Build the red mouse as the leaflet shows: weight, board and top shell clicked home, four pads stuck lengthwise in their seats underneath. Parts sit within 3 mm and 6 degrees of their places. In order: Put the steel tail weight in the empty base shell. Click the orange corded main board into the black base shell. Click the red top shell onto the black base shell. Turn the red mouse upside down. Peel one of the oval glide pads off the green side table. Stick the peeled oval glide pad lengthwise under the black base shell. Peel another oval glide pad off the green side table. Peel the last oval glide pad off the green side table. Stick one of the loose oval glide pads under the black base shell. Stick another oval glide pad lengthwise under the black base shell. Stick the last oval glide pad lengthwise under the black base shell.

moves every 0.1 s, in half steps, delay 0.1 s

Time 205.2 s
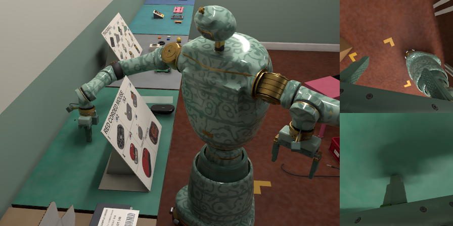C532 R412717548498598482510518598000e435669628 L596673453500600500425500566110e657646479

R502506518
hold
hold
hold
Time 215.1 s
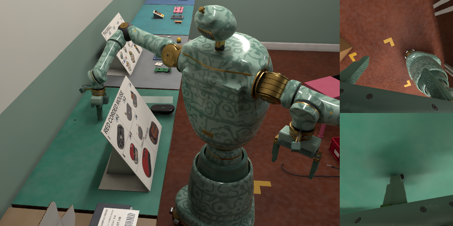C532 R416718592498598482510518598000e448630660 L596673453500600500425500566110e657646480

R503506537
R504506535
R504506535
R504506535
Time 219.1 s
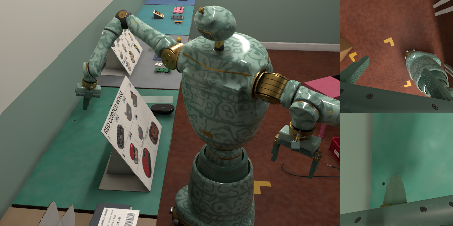C532 R393710602472596495593528522000e446614650 L596673453500600500425500566110e657646479

R440512457496536509500
R462520468496524505500
R481516482498512503500
hold
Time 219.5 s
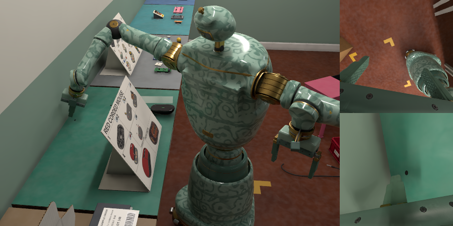C532 R380712593467594503594533494000e437621637 L596673453500600500425500566110e657646479

R500500500
hold
hold
hold
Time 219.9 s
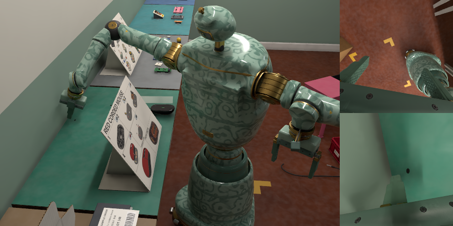C532 R379713592466594503594534492000e436621636 L596673453500600500425500566110e657646479

R500512507
R499522512
R500524510
R500518503
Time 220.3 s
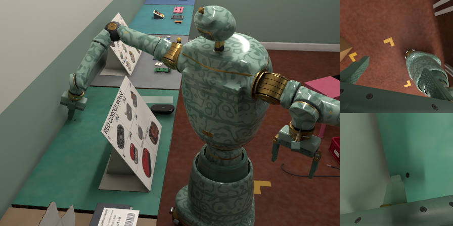C532 R379716593466594503594534492000e436622636 L596673453500600500425500566110e657646479

R502510501
hold
hold
R504508501
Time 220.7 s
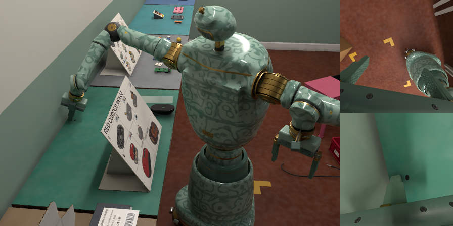C532 R379717594466594503593535492000e435623636 L596673453500600500425500566110e657646479

R507506500
R510506500
R513506499
R516506499500498497500
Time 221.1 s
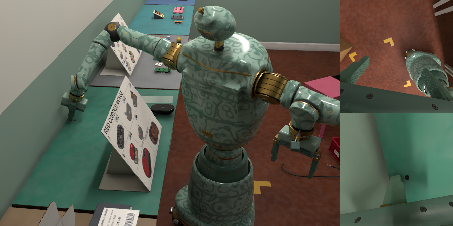C532 R379717594465594503593535492000e436623636 L596673453500600500425500566110e657646479

R514506501
R514506501
R514506501
R514506501
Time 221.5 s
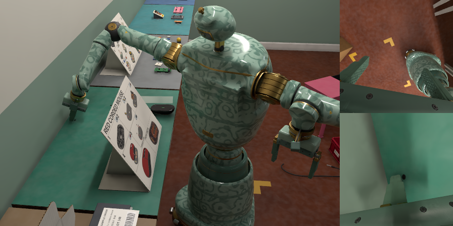C532 R381717593465593503593536493000e436623637 L596673453500600500425500566110e657646479

R514506501
R514506501
R516506502
R520508502
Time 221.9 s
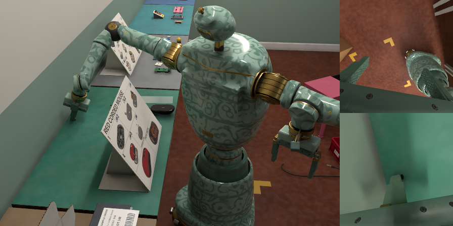C532 R382717593465593503593536493000e436622637 L596673453500600500425500566110e657646479

R519508501
R520508502
R523506502
R526508501
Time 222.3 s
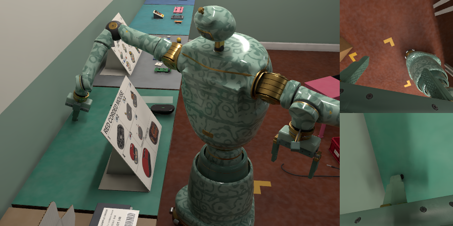C532 R385717593465593502593536493000e437622638 L596673453500600500425500566110e657646479

R526508501
R524508500
R520506502
R516508502
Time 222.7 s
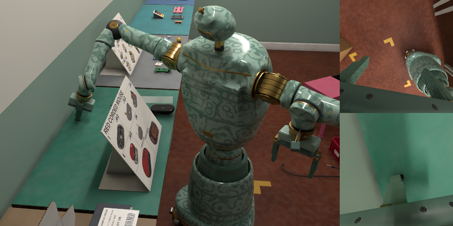C532 R388717593465594502593535493000e437622639 L596673453500600500425500566110e657646479

hold
hold
hold
R509508501501484486500
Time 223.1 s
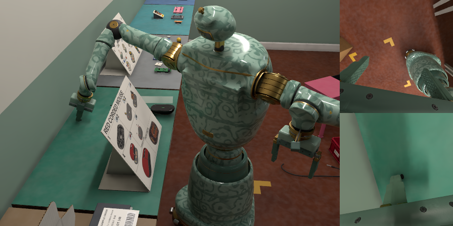C532 R389717593465594502593535493000e437621640 L596673453500600500425500566110e657646479

R508510499500470476500
R510510500501474481500
R513508502501486491500
R518508503501492496500
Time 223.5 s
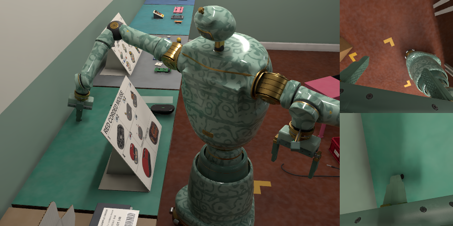C532 R389718592475597498596526508000e438623641 L596673453500600500425500566110e657646479

R519508504501492498500
R522508504501480498500
R524508505501466496500
R525508506502460494500
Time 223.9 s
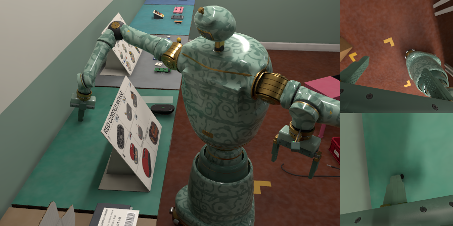C532 R392718592474596495595526519000e439624644 L596673453500600500425500566110e657646479

R529506508502460497500
R531506512502462497500
R531506515502464497500
R530506517502470497500
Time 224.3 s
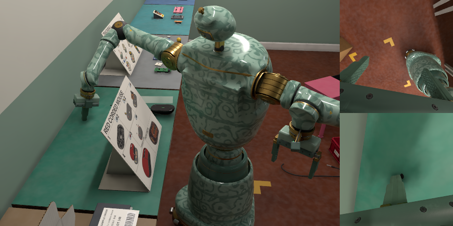C532 R397718593478597488585525545000e442626650 L596673453500600500425500566110e657646479

R532508518502476497500
R530508519502480497500
R532508521502482497500
R531508522502486497500
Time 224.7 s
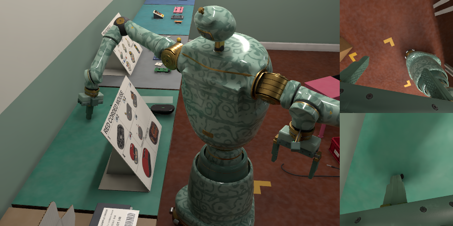C532 R402718595480597484576526560000e444621652 L596673453500600500425500566110e657646479

R530508524502488497500
R528508525
R528508525
R528508525
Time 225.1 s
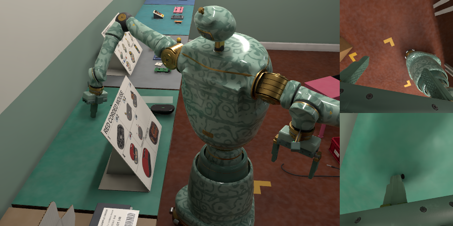C532 R406718599481597483572526564000e447617653 L596673453500600500425500566110e657646479

R527508524
R527508524
R529508525
R529508525
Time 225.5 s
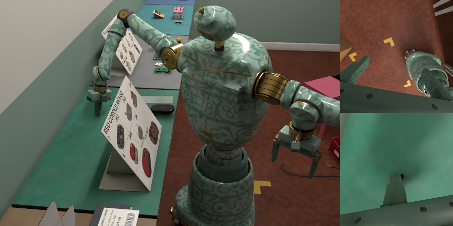C532 R411718603481597483572526564000e449612653 L596673453500600500425500566110e657646479

R530508524
R528508523
R529508525
R529508525
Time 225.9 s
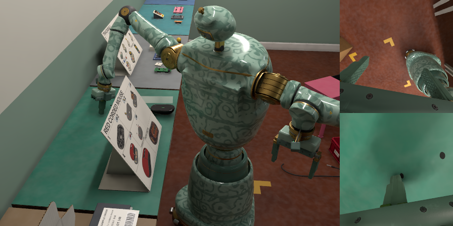C532 R415718606481597483572526564000e451609654 L596673453500600500425500566110e657646479

R529508525
R527508524
R525508523
R522508518
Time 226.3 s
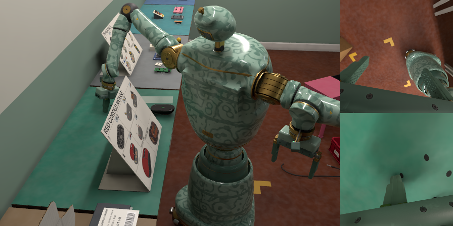C532 R419718610481597483572526564000e454606654 L596673453500600500425500566110e657646479

R518508516
hold
hold
hold
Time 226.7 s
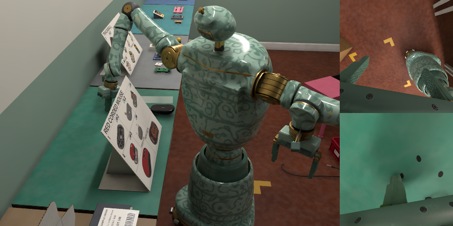C532 R421718612481597483572526564000e455605655 L596673453500600500425500566110e657646479

hold
R505506504
R502504501
R500498500
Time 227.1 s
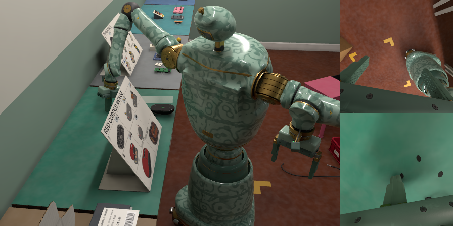C532 R421718612481597483572525564000e455605655 L596673453500600500425500566110e657646479

R500492500
R500486500
R500484500
R500488500
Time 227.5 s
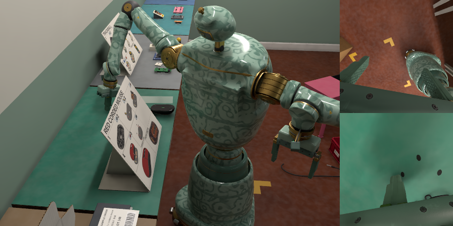C532 R421717612482597484572524565000e456603654 L596673453500600500425500566110e657646479

hold
hold
hold
R500496500e496492495 L502496501e503490502
R500486500e497480493 L502484501e507470507
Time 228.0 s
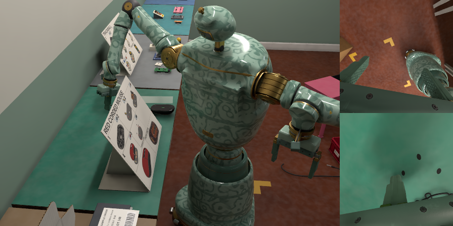C532 R421715612482597484572524565000e456602653 L596673453500600500425500566110e657646479

R502470501e501468496 L503470502e509450509
R502458501e503458500 L503458502499500502500e509442509
R502448501e508452503 L502448501e505438506
R502450501e508456506 L500448503e502444501
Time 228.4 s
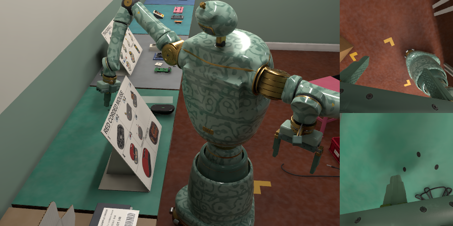C532 R421709612482597484572525565000e456595652 L597666453500600500425500566110e659637481

R500456500e504462508 L500456500e500452500
R499462502e502466511 L500460500e502454501
R499460502499500502500e502468511 L500460500e502454501
R502458501e503466512 L500458500e500454500
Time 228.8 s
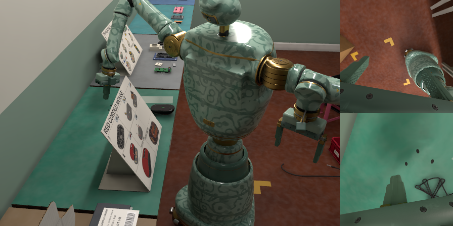C532 R421699612482597484572524565000e458586654 L597656453499600500425500566110e659625481

R501456498e502466511 L500456500e500454500
R500456500e502466511 L502458501e500456500
R499458502e502468511 L500458500e500456500
R500460500e499470512 L500460500e498458499
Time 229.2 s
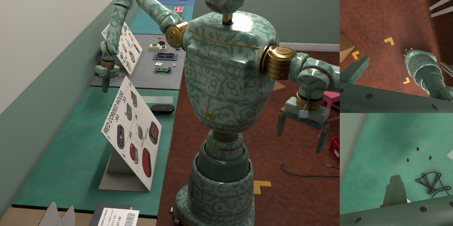C532 R421689612481597483572525565000e458579657 L597647453499600500425500566110e659616482

R500468500501500498500e497476510 L500468500501500498500e500460500
R500480500e496486509 L498480499e500468500
hold
hold
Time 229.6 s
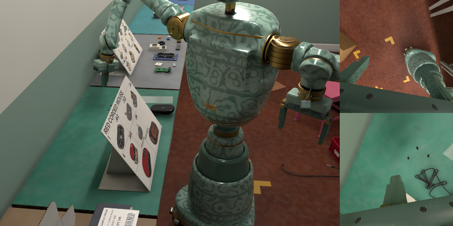C532 R421683612482597484572524565000e458574659 L596640453500600500425500566110e659607482

hold
hold
hold
hold
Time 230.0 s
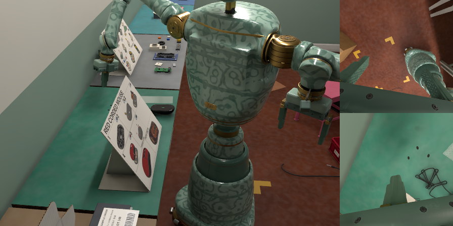C532 R421683612482597484572524565000e458574659 L596640453500600500425500566110e659607482

R500498497500498500500
R497498493 B500500498
R496500492500498500500 B500501496
R495500489500498500500 B499502494
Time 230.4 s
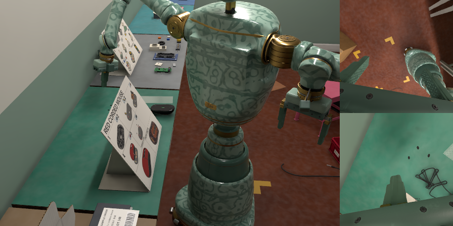C532 R420683611482597484572524565000e457574659 L596640453500600500425500567110e659607481

R493498485500496500500 B499502492
R493498483 B499502491
R489500480500496500500 B499503489
R490500476500494500500 B499503488
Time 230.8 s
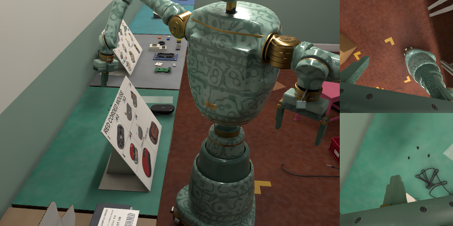C532 R420683611482597484572524565000e458576661 L593640452500600500427500568110e657607479

R489498473500494500500 B498503486
R488500471499494502500 B498504485
R489500469499494502500 B498505484
R486498465500494500500 B498504483
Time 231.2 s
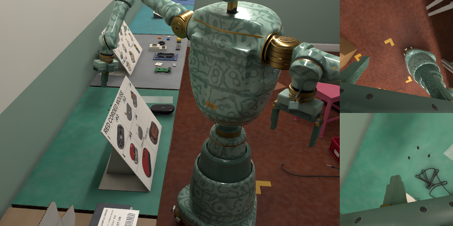C532 R421683611482597484572524565000e460580664 L589640451500600500430500571110e654607475

R485500463500492500500 B498504481
R483500462500492500500 B498505480
R483500461500492500500e481538494 B498506479
R485498457499490502500e481536492 B498506479
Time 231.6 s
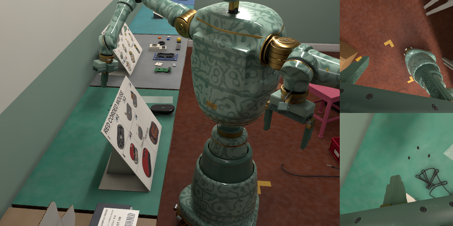C532 R420683611482597484572524565000e463586668 L583640449500600500434500575110e650607470

R482500457497490501500e477524479 B498506478
R480500456498490499500e475508469 B498506477
R482500454498492499500e473498460 B497506477
R483500450500490500500 B497506476
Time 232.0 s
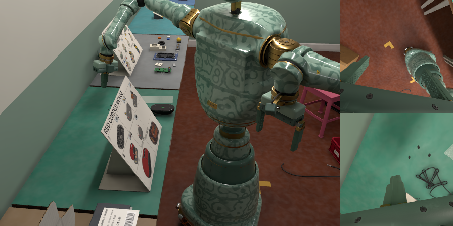C532 R420683611483597484572524565000e466591670 L576640447500600500440500580110e644607464

R484500451499490502500 B498506475
R482500451497490501500 B498506476
R481500451498490499500 B497506476
R483500453500490500500 B497506476
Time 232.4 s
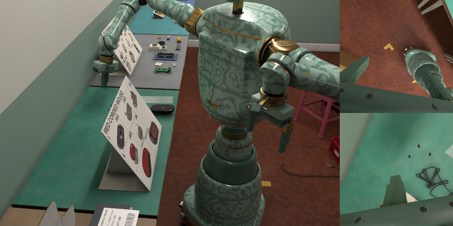C532 R420683611482597484572524565000e468589666 L568640446500600500446500584110e637607457

R485500454500490500500 B497506476
R482500454498490499500 B498506476
R481500454498490499500 B498506476
R482500455499490502500 B497506477
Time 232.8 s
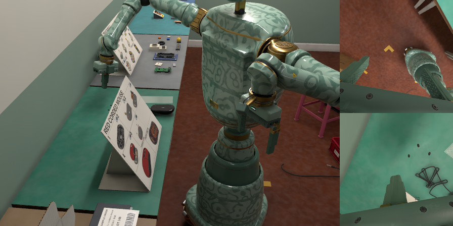C532 R420683611483597484572524565000e471588662 L561640445500600500452500588110e630607452

R485500456499492502500 B497506478
R486498459498492500500 B498506478
R483500459498492500500 B498505479
R482502461500492500500 B498505480
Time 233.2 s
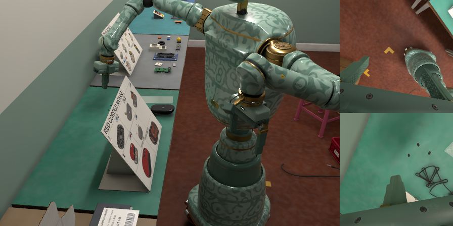C532 R420682611482597484572524565000e474590660 L554640445500600500458500591110e623607447

R487500465500492500500 B498505481
R488498467500492500500 B498505482
R487498469500494502500 B498504483
R489500470500494502500 B498504484
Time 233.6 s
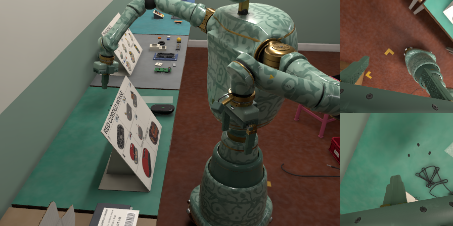C532 R420683612483597484572524565000e477591658 L548640446500600500463500593110e617607443

R490500474498494500500 B499504486
R491500475498494500500 B499503487
R493500479500496500500 B499502489
R494500483500496500500 B499502490
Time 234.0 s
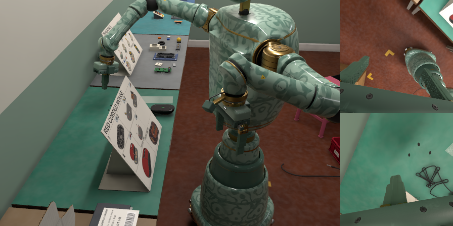C532 R420683612482597484572524565000e480593657 L543640446500600500467500595110e612607441

R494498485 B499502492
R495498487500498500500 B499502493
R497498490 B499502495
R499500494 B500501497
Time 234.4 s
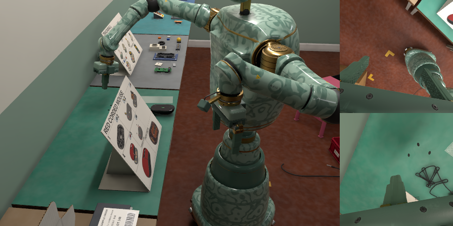C532 R420683612482597484572524565000e481594656 L540640447500600500470500595110e609607439

hold
hold
hold
hold
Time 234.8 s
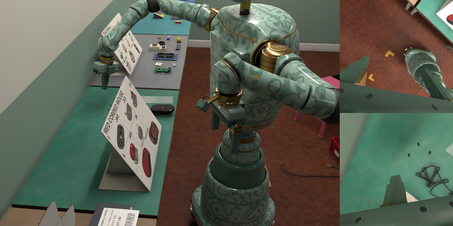C532 R420683612482597484572524565000e481594655 L540640447500600500470500595110e608607439

hold
Re501506506
Re501516512
R504500502
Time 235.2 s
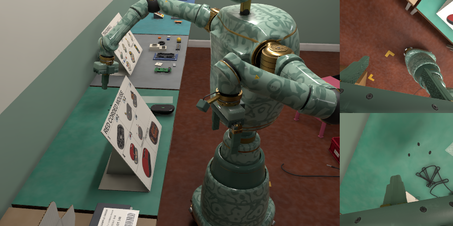C532 R420683612482597484572524565000e481595656 L540640447500600500470500595110e609607439

R515498513500502500500
R534496529500506500500
R556494547500512502500
R573496560500514502500
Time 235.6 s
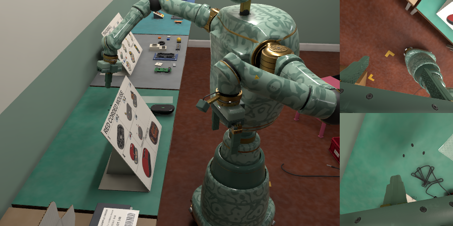C532 R425683616482597484574524562000e483594661 L540640447500600500470500595110e608607439

R581496567500516500500
R585496569500516500500
R585496569500516500500
R584496571500516500500e579518587
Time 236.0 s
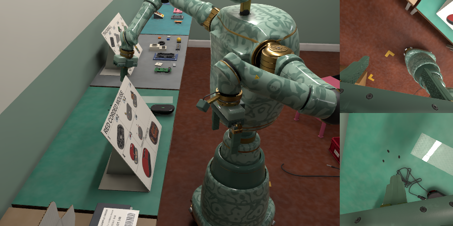C532 R443682630479597486581526553000e495589677 L540640447500600500470500595110e608607439

R580496571502516500500e593548594
R576496571502516500500e611588594
R563498557502514500500e616644578
R549500538502510500500e603674543
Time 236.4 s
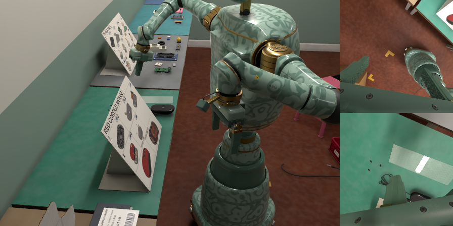C532 R461682644477596488586526543000e516600698 L540640447500600500470500595110e608607439

R541500536502510498500
R541500536502510498500
R534508531502512500500
R516516521502514500500
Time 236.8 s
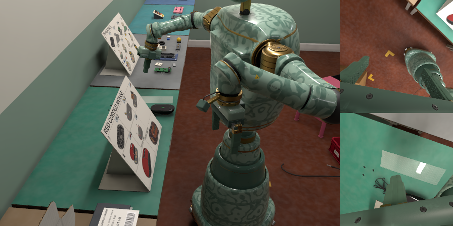C532 R469682650476596489589527538000e536630704 L540640447500600500470500595110e609607439

R494518505502512500500
R475516488502510498500
R466512477500508500500
R466510477500506500500e444454495
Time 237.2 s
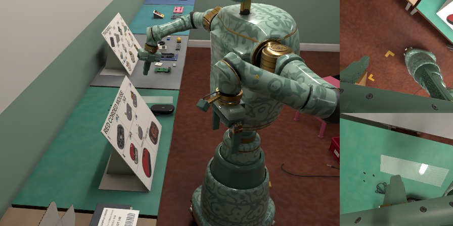C532 R467686649476597492592526530000e535630704 L540640447500600500470500595110e609607439

R465510483500508500500e455488488
R455512480500510502500e466554473
R443518467500512502500e462600453
R431522456500514502500
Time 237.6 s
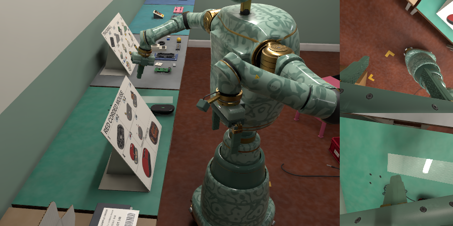C532 R458689644475597493593526524000e525630700 L540640447500600500470500595110e608607439

R424524450500516502500
R418528445500516502500
R414532445500516502500
R422542449500516502500
